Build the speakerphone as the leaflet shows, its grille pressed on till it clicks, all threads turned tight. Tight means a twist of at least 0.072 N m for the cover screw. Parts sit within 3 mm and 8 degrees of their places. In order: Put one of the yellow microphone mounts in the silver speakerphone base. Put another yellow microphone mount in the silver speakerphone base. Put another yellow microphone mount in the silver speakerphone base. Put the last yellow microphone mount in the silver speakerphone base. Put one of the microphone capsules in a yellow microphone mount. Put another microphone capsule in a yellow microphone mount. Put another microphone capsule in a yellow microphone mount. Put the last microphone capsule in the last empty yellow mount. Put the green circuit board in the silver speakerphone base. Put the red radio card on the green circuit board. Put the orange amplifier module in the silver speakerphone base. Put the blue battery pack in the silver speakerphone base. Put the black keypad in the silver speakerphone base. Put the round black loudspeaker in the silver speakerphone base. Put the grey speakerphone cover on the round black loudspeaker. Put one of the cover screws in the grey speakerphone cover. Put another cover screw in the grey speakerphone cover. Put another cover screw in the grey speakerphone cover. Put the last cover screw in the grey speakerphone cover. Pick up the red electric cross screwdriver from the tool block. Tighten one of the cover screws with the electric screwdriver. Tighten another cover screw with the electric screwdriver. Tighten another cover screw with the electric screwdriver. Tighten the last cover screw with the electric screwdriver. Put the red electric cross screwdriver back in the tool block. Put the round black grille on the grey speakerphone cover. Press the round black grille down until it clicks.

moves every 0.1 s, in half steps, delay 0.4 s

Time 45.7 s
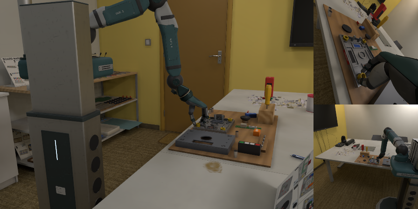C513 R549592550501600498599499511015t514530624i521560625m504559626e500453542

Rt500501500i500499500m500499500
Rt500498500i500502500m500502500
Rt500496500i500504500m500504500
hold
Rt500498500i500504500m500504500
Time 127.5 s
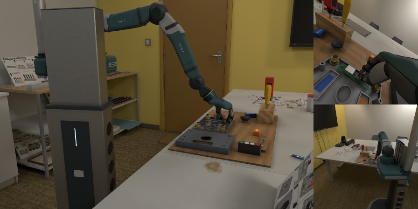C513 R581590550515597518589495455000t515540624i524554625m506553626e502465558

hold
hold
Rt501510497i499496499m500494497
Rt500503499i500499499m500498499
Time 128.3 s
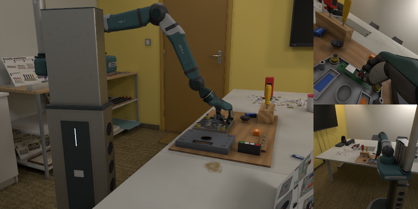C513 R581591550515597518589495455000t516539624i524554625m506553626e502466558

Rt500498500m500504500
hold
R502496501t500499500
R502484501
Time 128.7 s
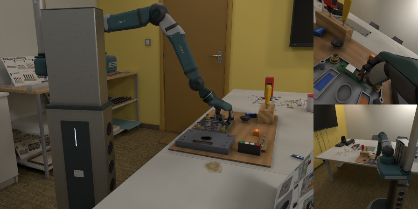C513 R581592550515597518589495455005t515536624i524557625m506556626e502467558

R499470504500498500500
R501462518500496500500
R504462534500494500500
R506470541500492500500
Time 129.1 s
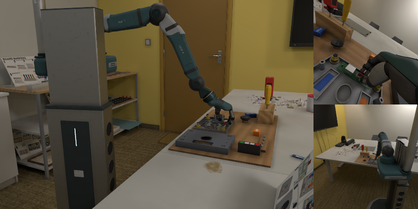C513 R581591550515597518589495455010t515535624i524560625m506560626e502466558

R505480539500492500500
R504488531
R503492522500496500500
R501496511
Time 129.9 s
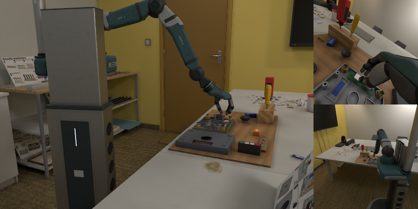C513 R582581561514597519592494462011t515534624i524560625m506560626e500457564

B478500516
B464499526
R498498496 B453499535
R499500502 B446498541
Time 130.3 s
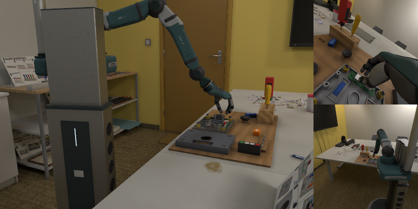C513 R582581561514597519592494462011t515534624i524560625m506560626e500457564

B442498544
B442498543
B446498541
B453498536
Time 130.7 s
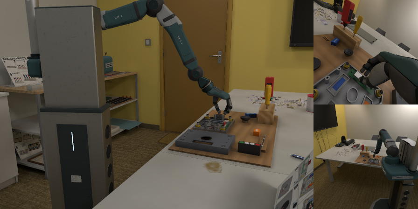C513 R579581559512597520595494469011t515534624i524560625m506560626e497457556

B464499527
B478499516
R500500500 B491500505
B499500491
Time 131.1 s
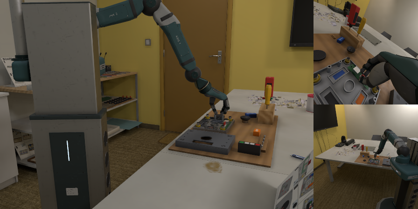C513 R574581556510597522598494482011t515534624i524560625m506560626e494457542

B501500476
R501500498 B501500462
R501500496 B500500450
B500500440
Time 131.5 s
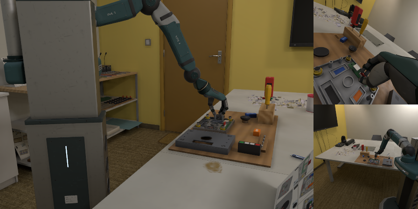C513 R572581554508597522599494487011t515534624i524560625m506560626e493457535

B500500433
R500498500 B500500430
B500500430
B500500433
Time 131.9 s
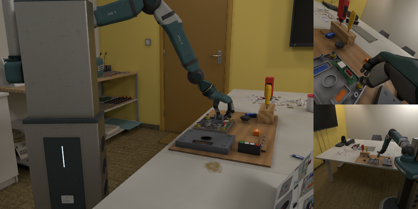C513 R576581536511597521597494477011t515534624i524560625m506560626e495457527

B500500440
B500500450
B500500462
R500500500 B500500477
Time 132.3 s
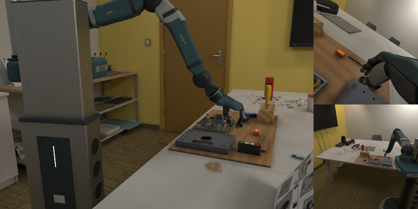C513 R578580502515597518590494457011t515534624i524560625m506560626e497457509

hold
R500500503
hold
hold
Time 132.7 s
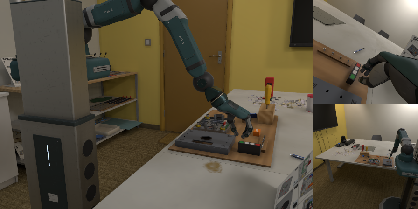C513 R575581476518597516582494443011t515534624i524560625m506560626e496457496

hold
Ri500501500
Rt499494502i499509502m500496497
Rt499479503i499524503m499485483
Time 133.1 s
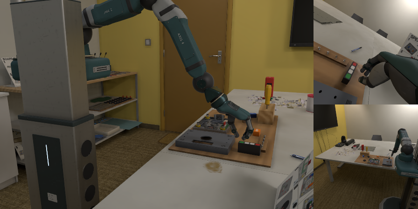C513 R575581474518597515581494442011t515534624i524560625m506560626e496457495

Rt500465501i497536501m499481464
Rt501462498i494536497m500489461
Rt501472496m500499469
Ri494510497m501500485
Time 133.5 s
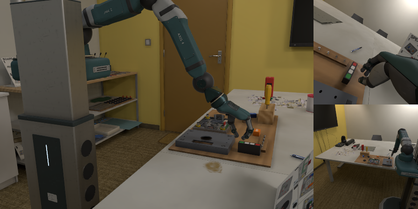C513 R575581474518597515581494442016t515531625i524565626m506558624e496457495

Rm501499494
Rm501500496
R502500504t500507501i499494501
R507500513501498498500t500511501i500483501
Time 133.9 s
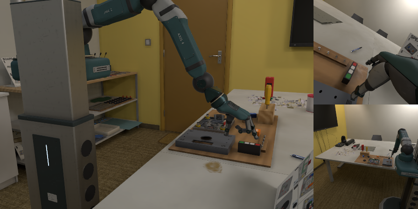C513 R575581474518597515581494442067t515491624i518603625m505543579e496457495

R517502526t500515501i500484501
R531504545504496498500t500512500i500488500
R542504559507496498500t500512500i500487500
R548504571508496496500t500513500i500487500
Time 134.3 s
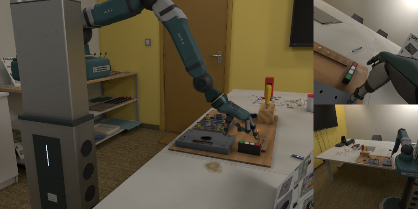C513 R575581475518597516581494442065t515492624i515601625m506543574e496457496

R552506577509496495500t500513500i500489500
R553504578508496493500t500511500i500495500
R552506579508494496500t499500500
R553504581508494496500t500504499i500492499m500500498
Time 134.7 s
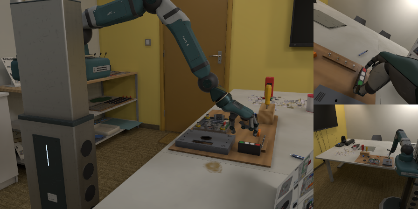C513 R583581485519596520583495444040t515508624i515582625m506543574e499460500

R552504579508496496500t500500499i500498500m499500500
R552506577508496496500t501508499i501493499m500500499
R550508573508498496500t500499500i500503500m500500501
R543508565508498496500t500500501m500500501
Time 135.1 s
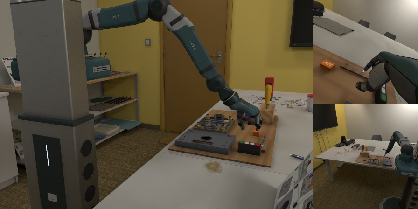C513 R595583503521594527585496447027t515517625i515574625m506543574e502466508

R536508557507498498500
R530510546505498497500
R522514533
R512516520503500500500
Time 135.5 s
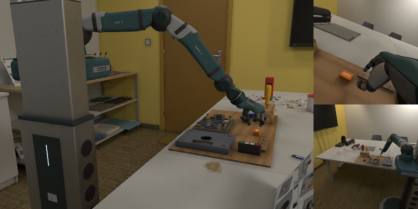C513 R606584519522592533586498449021t515521624i516570625m506543573e505475516

R505514509
R502508501
hold
hold
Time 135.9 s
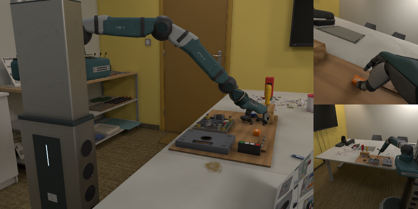C513 R612587528523590536587498450023t515520625i516573625m506543574e506484521

hold
hold
hold
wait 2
R500510500498498499500
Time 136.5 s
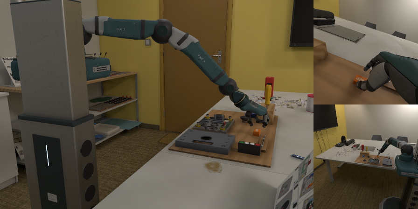C513 R612588529523590537587498450023t515520625i516573625m506543574e506487522

R497520500497498500500
R497526500
R500526500
R500520500
R500514500
R500506500
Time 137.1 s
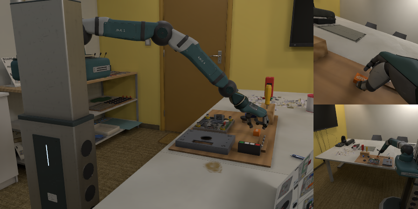C513 R612591529522591536587498451023t515520625i516573625m506543574e506489522

hold
hold
R500500500
Rt500506500i499497501
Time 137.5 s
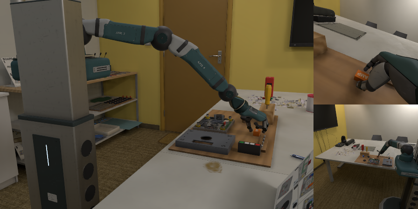C513 R612595529522591536587498451023t515520625i516573625m506543574e505494522

hold
Rt500506500i500496500
Rt500505500i500493500
Rt500505500i500493500
Rt500505500i500494500
Rt500501499i500497499
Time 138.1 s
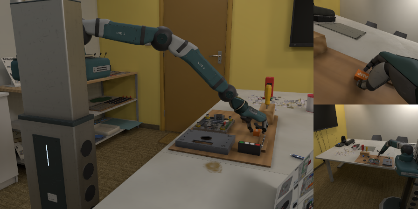C513 R612595529522591536587498451019t515524625i515571626m506543574e505494522

Rt500508497i501491497m500500499
Rt501515495i502484495m500500497
Rt502521494i503480494
R500498500t502520494i503481494m500500497
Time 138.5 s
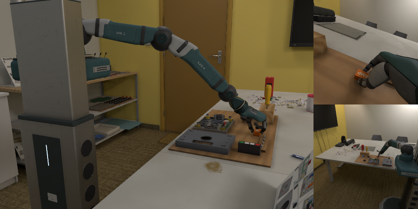C513 R612595529522591536587498451012t515528625i515566626m506543574e505494522

R494484501m500500497
R484468500500500500500m500500497
R462452503m500500497
R439442506
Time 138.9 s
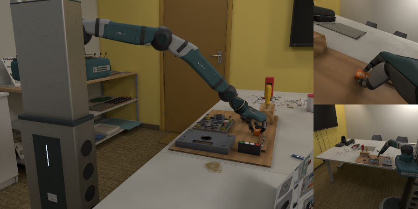C513 R612595529522591536587498451010t515529624i515564625m506543571e505494522

R425436507m500500497
R417434508
R414436508499498502500m500500497
R415438507
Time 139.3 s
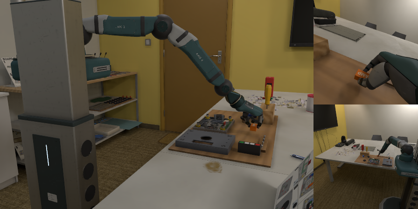C513 R606587529523590536587498451010t515529624i515564625m506544568e506483522

R423444508
R430450508m500501498
R443460508
R457468506
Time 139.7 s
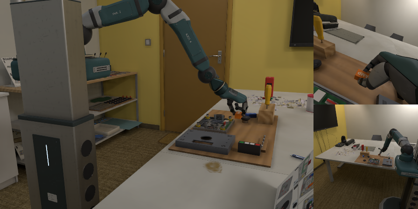C513 R588573530523590536588497452010t515529624i515564625m506544565e501458522

R469478506
R481486505
R490494503500500500500
hold
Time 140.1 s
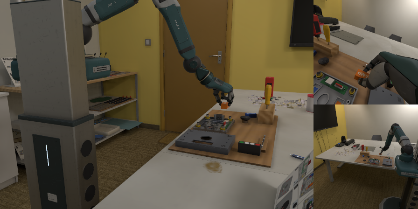C513 R574563531522590536588498452010t515529624i515564625m506545563e493442523

hold
hold
B502500499
B506500499
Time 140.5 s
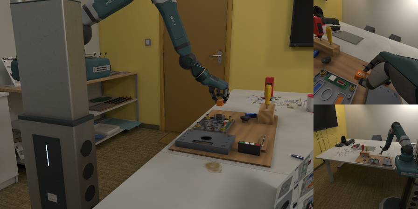C513 R570561531522590537588498452010t515529624i515564625m506545563e490437523

B511500500
B516500500
B521500500
B525500500
B529500500
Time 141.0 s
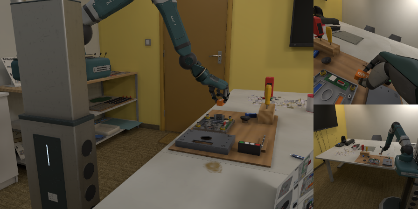C513 R570561532522590537588498452010t515529624i515564625m506545563e491437524

B533500500
B537500500
B541500500
B545500500
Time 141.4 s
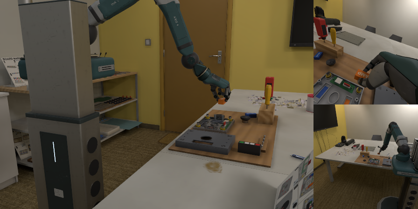C513 R574561540522590537588498452010t515529624i515564625m506545563e495437532

B549500500
B552500500
B555500500
B558500500
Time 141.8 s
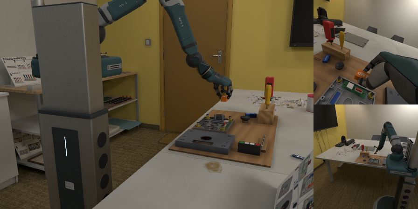C513 R581561555522590537588498452010t515529624i515564625m506545563e501437546

B562500500
B564500500
B566500500
R500498500 B568500500
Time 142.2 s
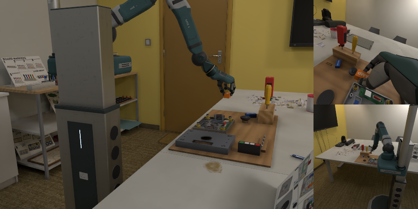C513 R590561576522590537588498452010t515529624i515564625m506545563e511437567

B569500500
B570500499
B572500499
B574500500
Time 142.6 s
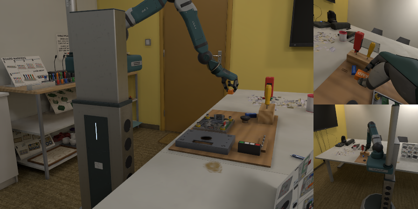C513 R602561601522590537588498452010t515529624i515564625m506545563e522437593

B574500500
B574500500
B574500500
B574500500
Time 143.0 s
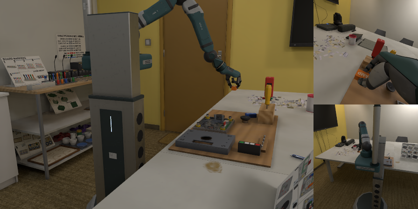C513 R614560629522590537588498452010t515529624i515564625m506545563e535437621

B573500500
B572500500
B571500499
B570500499
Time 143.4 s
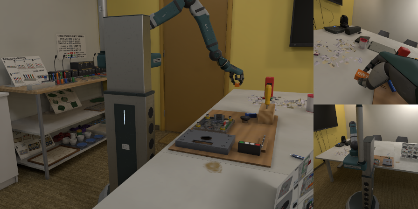C513 R628560659522590537588498452010t515529624i515564625m506545563e549437651

B568500500
B566500500
B564500500
B562500500
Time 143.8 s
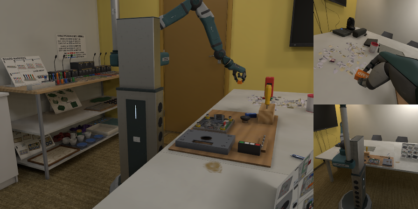C513 R641560689522590536588498452010t515529624i515564625m506545563e562437680

B559500500
B556500500
B553500500
B550500500
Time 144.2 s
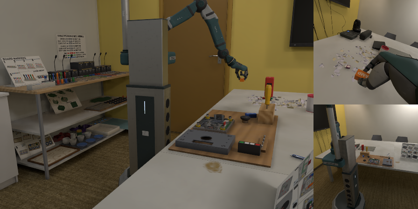C513 R654560715522590536588498452010t515529624i515564625m506545563e574437707

B546500499
B542500499
B538500500
B534500500
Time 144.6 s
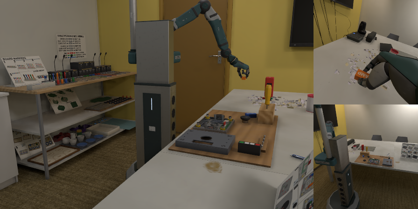C513 R664560738522590536588498452010t515529624i515564625m506545563e584437730

B530500500
B526500500
B521500500
B517500500
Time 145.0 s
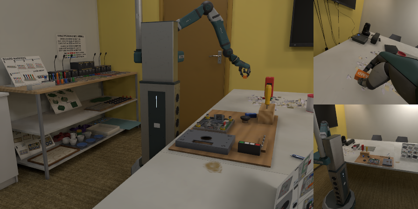C513 R672560755522590536588498452010t515529624i515564625m506545563e592437747

B513500500
B508500500
hold
B500500497
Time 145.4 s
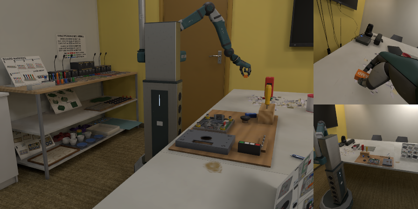C513 R677561766522590536588498452010t515529624i515564625m506545563e597437758

B500500491
B501500484
B502500477
R500500500 B503500471
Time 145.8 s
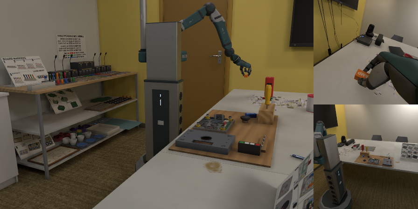C513 R678561770522590536588498452010t515529624i515564625m506545563e599437761

B503500465
R501500498 B503500458
B503500452
B504500447
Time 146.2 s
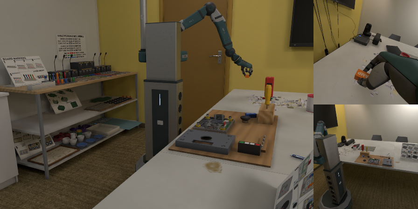C513 R679560763524590535585498448010t515529624i515564625m506545563e599437758

B505500442
B505500438
R498500499 B505500434
B506500429
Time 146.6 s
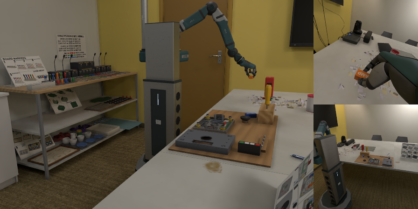C513 R681560744528590532578498438010t515529624i515564625m506545563e601437750

B506499426
B506499422
B506499421
B506499419
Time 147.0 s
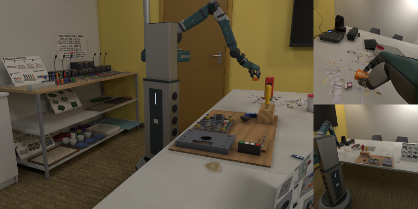C513 R678561716534590526565498424010t515529624i515564625m506545563e601437737

B506499418
B507499417
B507499417
B507499417
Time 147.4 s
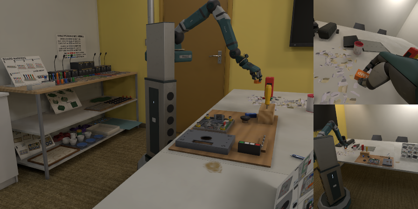C513 R668561683539590517545498411010t515529624i515564625m506545563e598437721

B506499418
B506499420
B506499422
B506499425
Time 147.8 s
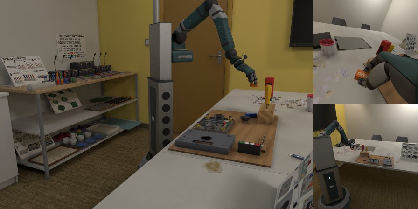C513 R648561651542590507521498402010t515529624i515564625m506545563e590437705

B505499428
B505499431
B505499435
B505499440
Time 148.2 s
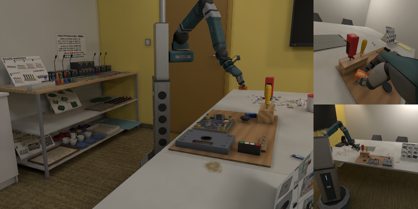C513 R622561625542590496496498400010t515529624i515564625m506545563e579437692

B504499445
B503499450
B503499455
R500500500 B503499461
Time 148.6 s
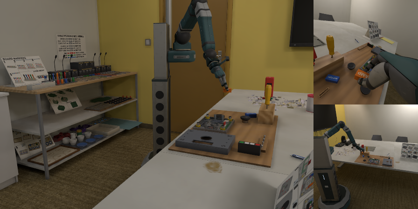C513 R594561609541590487475498403010t515529624i515564625m506545563e567437684

B503499468
B502499474
R500498500 B501499481
R502498501 B500499487
